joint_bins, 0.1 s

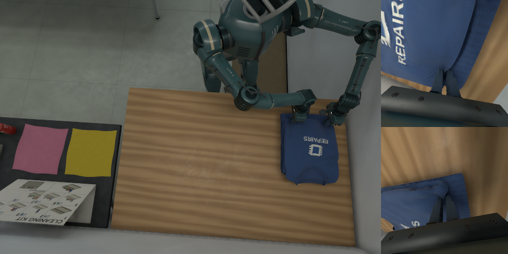R joints 90 -12 -105 69 -100 75 18, 472 133 843, 27 -2 -96, -89 39 -25, 9. L joints 95 53 -111 91 86 -58 -73, 543 294 838, 25 -7 -97, -89 38 -26, 10. Torso joints 345. Base. Camera 579 -464 2018, -21 6 -98, 33 94 -1

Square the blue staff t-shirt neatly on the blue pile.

128 128 128 127 128 128 127 10 128 127 128 127 128 128 128 14 128 128 128 128
